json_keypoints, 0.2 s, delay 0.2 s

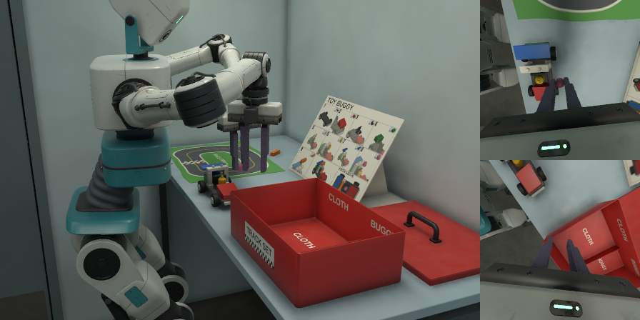R 339 -270 966, 0 0 -100, 88 -48 0, 36. L 353 -4 881, 1 -1 -100, 96 29 0, 21. Base. Camera 66 -1469 1375, 18 93 -30, 98 -19 -1
{"right": {"points": [339.4, -270.3, 1085.8, 314.8, -256.9, 965.8, 364.0, -283.9, 965.8]}, "left": {"points": [351.9, -3.1, 1001.3, 372.4, 1.7, 881.4, 332.9, -10.2, 881.3]}, "base": [0.0, 0.0, 0.000]}

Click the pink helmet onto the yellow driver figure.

{"right": {"points": [339.4, -270.5, 1085.9, 314.8, -257.1, 965.9, 364.0, -284.1, 965.9]}, "left": {"points": [297.7, -14.8, 1003.2, 307.0, -13.4, 883.2, 287.4, -17.4, 883.3]}, "base": [-0.2, 0.0, 0.000]}
